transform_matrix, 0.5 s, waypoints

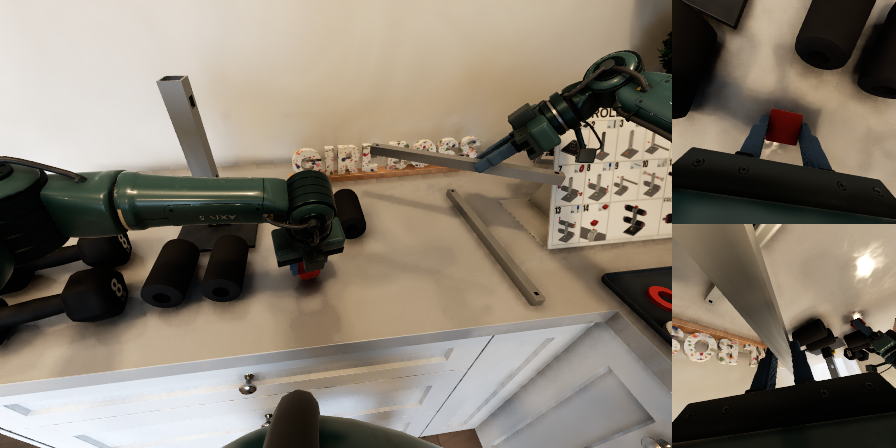R 576 -361 182, 30 56 -77, -88 48 1, 20. L 472 2 40, 31 7 -95, 20 -98 0, 41. Base. Head -7 40. Camera 114 -10 442, 76 -9 -64, -12 -99 0
right matrix: -0.375 -0.876 0.303 0.576 -0.670 0.482 0.564 -0.361 -0.640 0.008 -0.768 0.182; gripper: 0.020
left matrix: 0.931 0.195 0.310 0.472 0.184 -0.981 0.066 0.002 0.317 -0.004 -0.949 0.040; gripper: 0.041
base: 0.000 0.000 0.000
head: -0.120 0.699

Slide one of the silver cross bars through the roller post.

right matrix: -0.368 -0.876 0.311 0.576 -0.665 0.482 0.570 -0.361 -0.649 0.003 -0.761 0.184; gripper: 0.000
left matrix: 0.930 0.195 0.310 0.472 0.184 -0.981 0.065 0.002 0.317 -0.004 -0.948 0.030; gripper: 0.031
